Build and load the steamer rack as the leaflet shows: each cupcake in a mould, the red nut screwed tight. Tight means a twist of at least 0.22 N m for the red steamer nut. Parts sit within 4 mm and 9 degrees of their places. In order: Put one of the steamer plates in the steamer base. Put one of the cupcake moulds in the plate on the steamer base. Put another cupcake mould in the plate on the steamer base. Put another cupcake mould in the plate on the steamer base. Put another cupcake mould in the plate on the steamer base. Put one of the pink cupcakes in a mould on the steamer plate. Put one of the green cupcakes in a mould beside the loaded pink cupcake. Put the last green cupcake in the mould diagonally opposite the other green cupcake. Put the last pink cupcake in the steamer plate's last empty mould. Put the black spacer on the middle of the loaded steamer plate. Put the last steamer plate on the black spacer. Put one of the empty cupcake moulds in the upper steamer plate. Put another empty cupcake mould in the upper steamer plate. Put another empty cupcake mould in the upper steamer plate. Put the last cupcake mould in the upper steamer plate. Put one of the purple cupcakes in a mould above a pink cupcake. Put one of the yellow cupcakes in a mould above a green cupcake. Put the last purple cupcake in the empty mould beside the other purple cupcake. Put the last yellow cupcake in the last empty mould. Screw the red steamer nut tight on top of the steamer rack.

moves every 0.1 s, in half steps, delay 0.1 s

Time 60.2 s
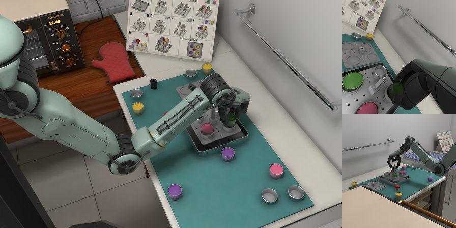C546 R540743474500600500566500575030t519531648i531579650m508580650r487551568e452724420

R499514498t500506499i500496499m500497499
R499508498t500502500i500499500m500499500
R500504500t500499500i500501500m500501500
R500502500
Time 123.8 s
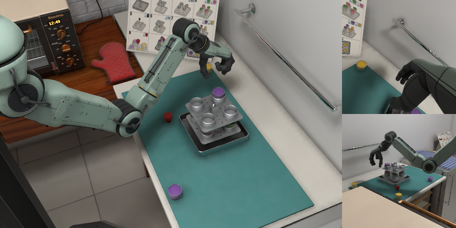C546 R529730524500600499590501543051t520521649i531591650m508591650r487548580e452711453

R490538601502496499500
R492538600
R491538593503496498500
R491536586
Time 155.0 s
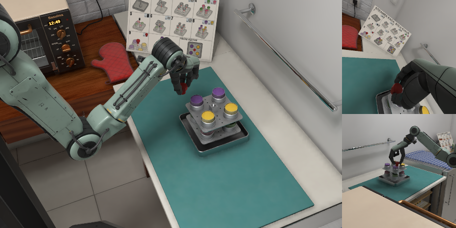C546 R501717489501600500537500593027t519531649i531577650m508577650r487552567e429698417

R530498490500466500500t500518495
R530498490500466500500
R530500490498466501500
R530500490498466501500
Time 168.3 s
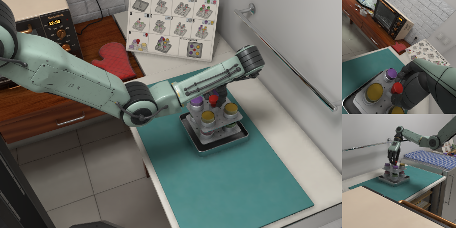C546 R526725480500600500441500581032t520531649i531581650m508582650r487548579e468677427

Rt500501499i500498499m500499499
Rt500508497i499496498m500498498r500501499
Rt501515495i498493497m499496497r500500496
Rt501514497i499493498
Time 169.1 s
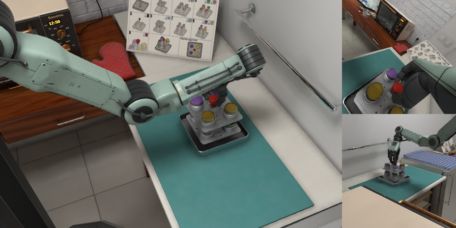C546 R526725480500600500441500581028t519533648i531579650m507579649r487548574e469676427

R500500500500562500500r500501497
R500500500502576499500t502513497r500501497
R498500501502584499500t502514497i499491498m500495499r500501497
R498500501500582500500
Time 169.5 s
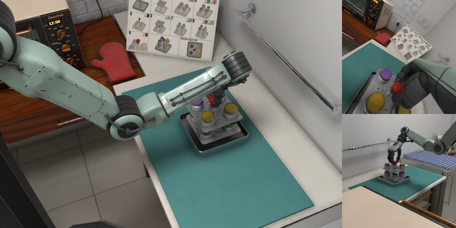C546 R526725480500600500495500600027t519533648i531579650m507578649r487550570e455687421

R498500501500578500500r500501498
R498500501500576497500t503513497i499493498r500502499
R500500500500574497500t503511497m500497498
R498500501499570498500t502510498i499495499m500498499
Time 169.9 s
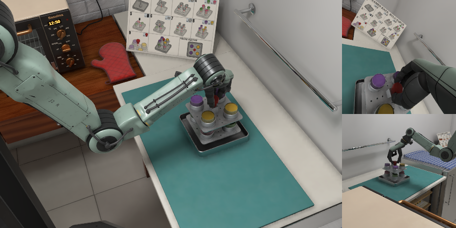C546 R526725480500600500546500589027t519532648i531579650m508578650r487551568e444693418

R500500503499568498500t502508498
R501500502500568500500t502509498
R501500502500568500500
R500500503499566498500t503510498
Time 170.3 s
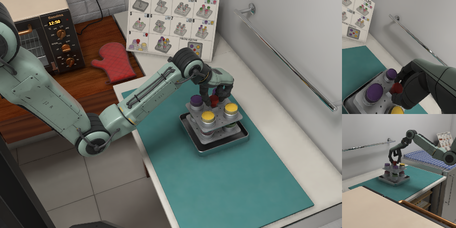C546 R526725480499600501585500553028t519531648i531579650m508578649r487552568e434697418

R500500503497566500500
R501500502497568500500
R501500502497570500500
R501498504497572500500
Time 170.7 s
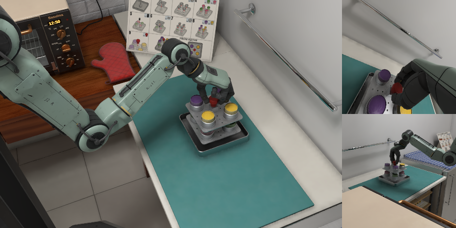C546 R526725480500600501600500504028t519531648i531579650m508578649r487552568e432696422

R502500503498574501500
R502500503498576501500
R502498503498580501500
R502498503498582501500t503508499i499496499m500499500
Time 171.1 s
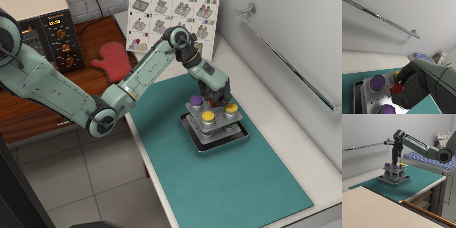C546 R526725480500600501586500448028t519531648i531578650m508578649r487552568e437692432

R501498502496566501500t501503500i500498500
R501498502497544502500t501500500i500501500m500500499
R501498502498524501500t501500500m500501500
R501498502498506501500t501501500i500499500m500499500
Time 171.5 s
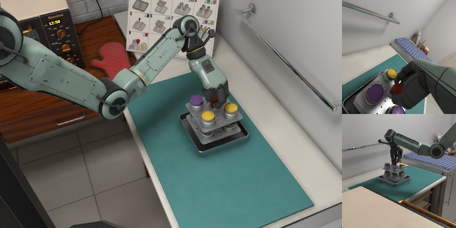C546 R526725480501600501556500417030t518530649i531579650m507579649r487552568e445685442

R500500500498476501500i500499500m500499500
R500502500498448501500t501500500i500501500m500500499
R499502498498430501500t500496500i500505500m500505500
R499500498500420500500t500493499i500508500m500508500r500498505
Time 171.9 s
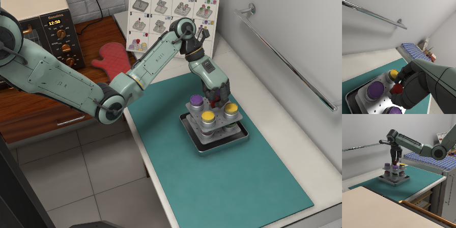C546 R526725480500600500575500433031t519530649i531579650m507580649r487552568e443687440

R499500498500420500500m501507500r500497508
R499500498500424500500t500499500m501503500r500497508
R500502500503428500500r500499506
R500502500503430500500r500499504
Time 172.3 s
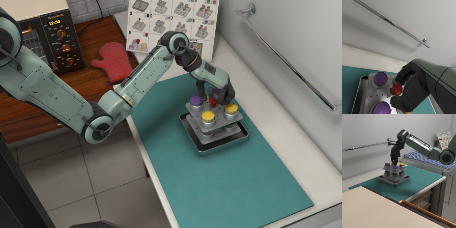C546 R526725480500600500600500494043t519525649i531586650m508587650r487549577e433695426

R500500497500430500500r500500503
R500500497500432500500t500501500
R500502500503434500500
R500502500503434500500
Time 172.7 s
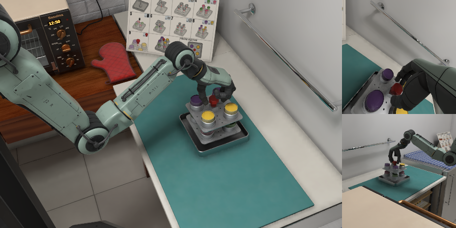C546 R526725480500600499592500540042t519526649i531586650m508587650r487549579e432697421

R500502500501432502500
R500500500501432502500
R502500499501432502500
R502500499501430502500
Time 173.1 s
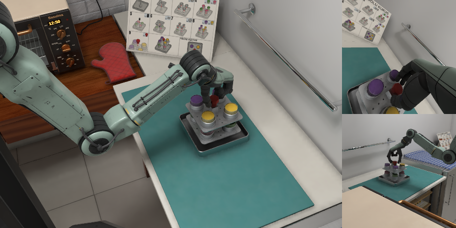C546 R526725480501600500560500580042t519526649i531586650m508587650r487549579e437696418

R500500500501428502500
R500500500500424503500
R500500500500420503500
R502500499500418503500
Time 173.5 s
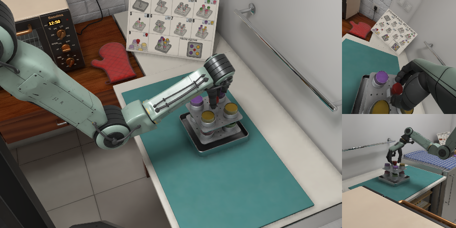C546 R526725480501600500507500600042t519526649i531587650m508587650r487549579e449691419

R502500499500416503500
R500498500500422503500t500503500i500496500m500498501
R498496501500442503500t500506500i500492500m500495501
R498498501498464501500t500509500i500489500m500491500
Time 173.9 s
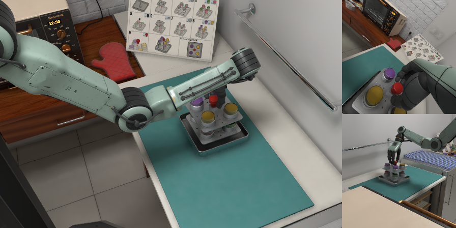C546 R526725480501600500449500586039t519527649i531585650m508586650r487549579e465680425

R499498498498484501500t500511500i500489500m500489500
R499500498500504500500t500499499i499498499m500494499
R500500497500534500500t500503499i499495498m500499499
R500502497500562500500t501511497i498492497m499497497r500500498
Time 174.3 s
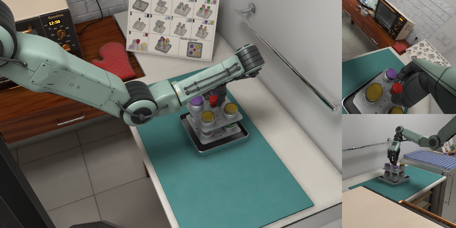C546 R526725480501600500445500583030t519530649i531579651m509578651r487549579e468676427

R502500499500578500500t502518496i499489497m499493497r500500496
R500500500500584500500t503520495i498488497m499492497
R500500500502584499500t503515496i498489497m500494498r500500496
R500500500502580499500t503512498i498491498m500496499r500500497
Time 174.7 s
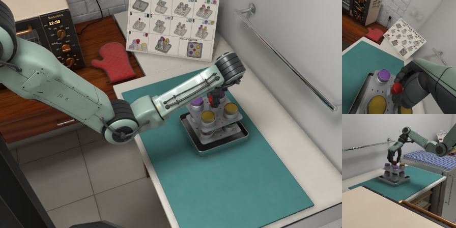C546 R526725480500600499501501600027t518532649i532578650m508578649r487549576e455687421

R500500500500576500500t503509498i499493498m500497499r500500497
R500500500500572500500t503507499i499494499m500498500r500501497
R500500500500570497500t502506499m500499500r500501497
R500500500500568497500t502505499i499495499r500501498
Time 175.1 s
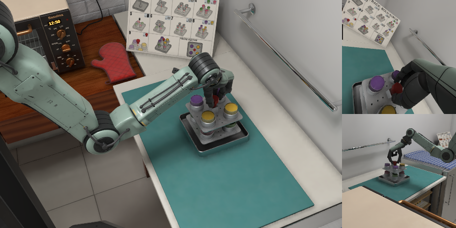C546 R526725480499600500556500583028t519531649i532578651m508578650r487549572e441694418

R498500501499568498500t502504499r500500501
R498500501500568500500i499496499r500500503
R500500500500568500500m501500500r500499504
R500500500499566498500t502504500r500499504
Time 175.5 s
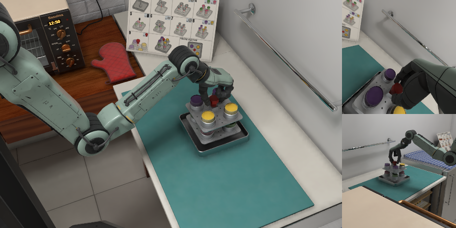C546 R526725480500600501590500543029t519530649i532578651m508578650r487550573e433697419

R498500501497568500500
R500500503498568501500r500500502
R500500503498570501500
R500500503498574501500t502504499r500500501
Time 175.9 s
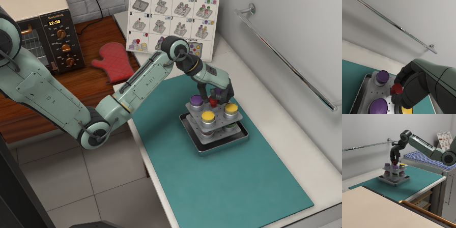C546 R526725480500600501599500485029t518530649i531578651m509578650r487549576e434695426

R500500503498576501500i499497499r500500501
R500500503498578501500r500500501
R501500502498582501500t502503500m499499500r500500501
R501500502498570501500t501501500i500499500
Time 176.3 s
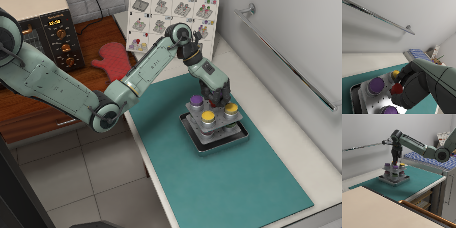C546 R526725480501600501578500437029t518530649i531578651m509579650r487549577e439691435

R501500502498548501500t501500500i501500500m501500500r500500499
R498500501497524502500t500499500i500501500m501501500r500500499
Rt500501500m501500500
R497500500500480503500t500500499
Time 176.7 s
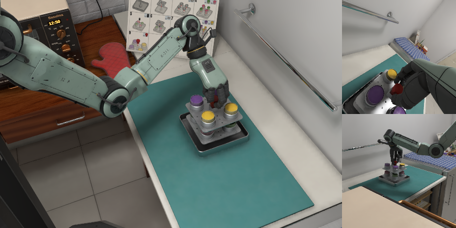C546 R526725480501600500555499416031t518529649i531578650m509580651r487549577e446684443

R499500498501452502500t500499500i500502500m500501500
R499500498500432500500t500495500i500505500m500505499
R499500498500422500500t501494500i500509500m499508499r500500501
R500500500500420500500t501497500i500507500m499506500r500500502
